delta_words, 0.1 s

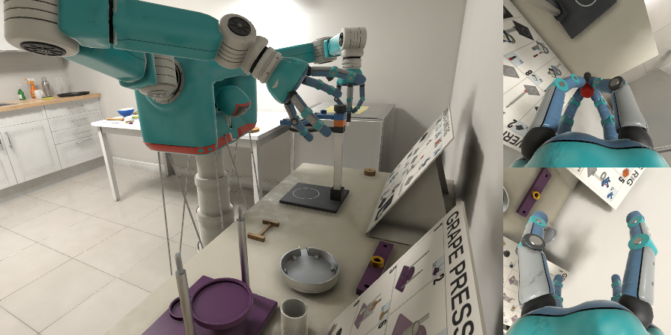R 139 101 566, 80 59 -11, 49 -75 -44, 126, tips 0 -73 123, 73 0 123, 0 73 123, -73 0 123. L 307 182 1014, -3 100 -8, -94 0 33, 12, tips 0 13 122, 13 0 123, 0 -13 123, -13 0 123. Base. Camera 441, -2 34 94, 100 6 0

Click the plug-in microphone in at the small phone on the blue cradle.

R right 0t500500500i499500500m500499500r500500500 L left 31 up 40 near 21 tipaway 0 close 12t500479486i468500475m500532475r530500477 B500500500
